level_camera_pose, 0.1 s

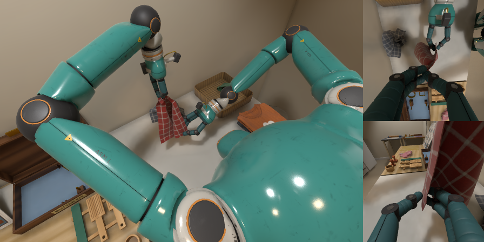R -31 600 408, -80 44 -41, -46 0 89, 1, tips 0 -10 145, 12 10 147, -12 7 147. L -100 411 441, 0 100 0, 42 -1 -91, 0, tips 0 6 145, 12 -2 147, -12 -3 147. Base. Camera 1545, -6 79 61, 100 8 0
R492650352420544459454500589001t500500500i500500500m500500500 L475603360500600500542499409000t500500500i500500500m500500500 B500500500

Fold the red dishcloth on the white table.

R493649352421546459454500589000t500505500i500494500m500494499 L475603359501600500542500409000t500488494i500511495m500511495
